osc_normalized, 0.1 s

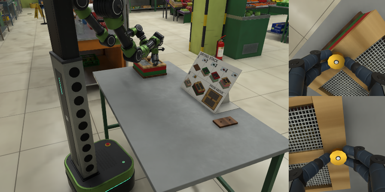R 608 62 113, -1 -1 -100, -29 -96 1, 20, tips 0 -18 144, 12 19 146, -12 18 146. L 667 285 112, -1 1 -100, 42 -91 -1, 19, tips 0 19 144, 12 -18 146, -12 -16 146. Base. Camera -498 -1351 746, 51 72 -46, 81 -58 -1

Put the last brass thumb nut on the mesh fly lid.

[0.001, 0.002, 0.003, 0.000, -0.005, -0.157, 0.92, 0.000, 0.000, 0.000, 0.000, 0.000, 0.000, 0.000, 0.000, 0.000, -0.001, 0.000, 0.002, -0.001, 0.001, -0.153, 0.92, 0.000, 0.000, 0.000, 0.000, 0.000, 0.000, 0.000, 0.000, 0.000, 0.000, 0.000, 0.000]
